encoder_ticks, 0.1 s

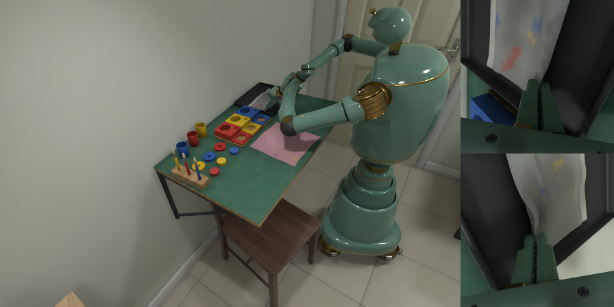R joints 97 27 -104 100 -157 81 -28, 598 -101 981, 64 0 -77, 77 1 64, 2. L joints 70 25 -69 99 62 -103 7, 598 94 981, 65 0 -76, -76 0 -65, 2. Torso joints 337. Base. Camera -110 1219 1782, 52 -55 -65, -79 -61 -12
3149,2359,869,3185,261,2972,1732,2,2839,2328,1268,3179,2753,877,2129,2,337,0,0,2048

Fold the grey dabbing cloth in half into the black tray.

3150,2360,868,3188,255,2973,1735,16,2840,2327,1269,3177,2754,878,2128,16,337,0,0,2048
